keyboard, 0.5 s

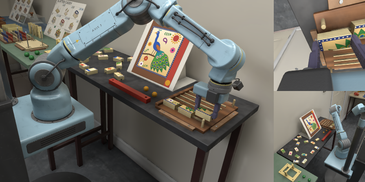R 264 386 628, 0 100 0, -69 0 73, 55. Base. Camera 443, 2 45 90, 100 -4 0

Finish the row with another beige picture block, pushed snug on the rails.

> a1 f18 w2 x10
